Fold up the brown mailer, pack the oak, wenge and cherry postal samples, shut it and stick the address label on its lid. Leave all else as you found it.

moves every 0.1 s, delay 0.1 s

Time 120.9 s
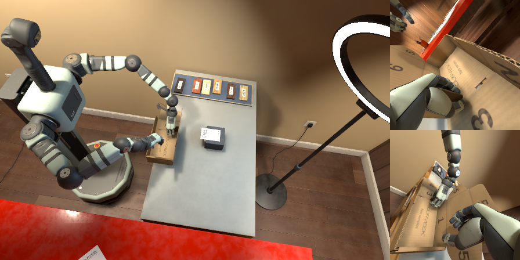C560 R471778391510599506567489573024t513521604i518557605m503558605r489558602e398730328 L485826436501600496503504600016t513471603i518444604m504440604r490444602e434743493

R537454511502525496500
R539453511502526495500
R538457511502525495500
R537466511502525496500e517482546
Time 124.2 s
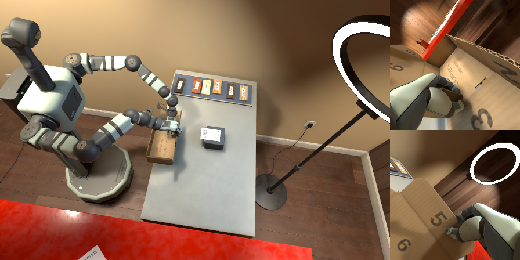C560 R498763401547588499588453497000t513534605i518546605m504545606r489544603e411723350 L485826436501600496503504600016t513470603i518444604m504440604r490444602e434743493

R506522500499500482500t502519491m500492496
R508528500499500482500t502518492i499488495r501494497
R510535499499500483500m501492496r501495497
R513541498499500484500
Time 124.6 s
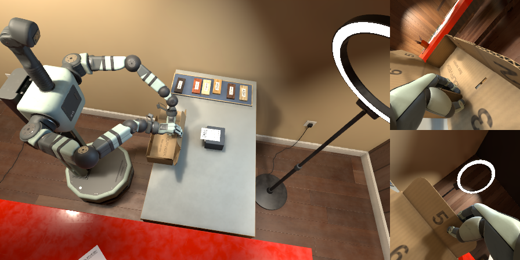C560 R502769400570572498572430497000t512537603i517548605m503547607r489546603e411727347 L485826436501600496503504600016t513470603i518444604m504440604r490444602e435743493

R516543498500500484500
R517540497500500485500t503519491i500490496r500497499
R515538498499499488500
R510532499499499493500
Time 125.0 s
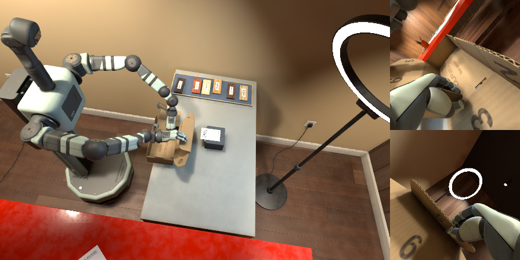C560 R508780400583556497556417498000t512536604i517547605m504548607r489546603e415730357 L485826436501600496503504600016t513470603i518444604m504440604r490444602e434743493

R504519500
Lt500502501
hold
hold
hold
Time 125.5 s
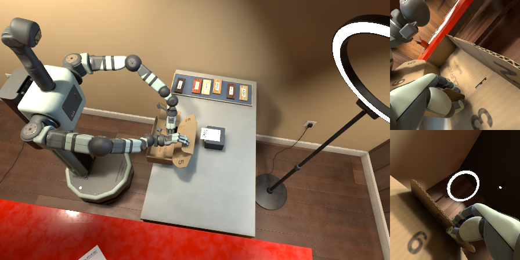C560 R511785399586551497551414498000t513536604i517547605m503548607r489546603e418735364 L485826436501600496503504600016t513470603i518444604m504440604r490444602e434743493

R492499501500500504500e497498489
R482484502500500508500e491482473
R473474503500499510500
R468473504501499510500
